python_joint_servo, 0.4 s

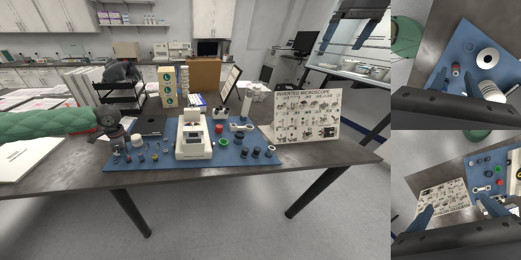R joints -15 128 27 93 127 -95 19, 678 -527 1377, 0 0 -100, 0 100 0, 110. L joints 103 68 -108 130 90 -82 -8, 578 314 956, 0 0 -100, 94 35 0, 42. Torso joints 641. Base. Head -1 36. Camera 147 -3 1414, 80 -2 -60, -3 -100 0
right.servo_j([-0.253, 2.238, 0.475, 1.615, 2.222, -1.665, 0.325])
right.gripper.move(0.110)
left.servo_j([1.806, 1.191, -1.889, 2.275, 1.565, -1.432, -0.146])
left.gripper.move(0.042)
torso.move(0.641)
base.move(0.000, 0.000, 0.000)
head.move(-0.025, 0.635)

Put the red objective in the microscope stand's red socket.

right.servo_j([-0.252, 2.238, 0.475, 1.616, 2.222, -1.665, 0.325])
left.servo_j([1.768, 1.185, -1.902, 2.270, 1.525, -1.405, -0.141])
left.gripper.move(0.002)
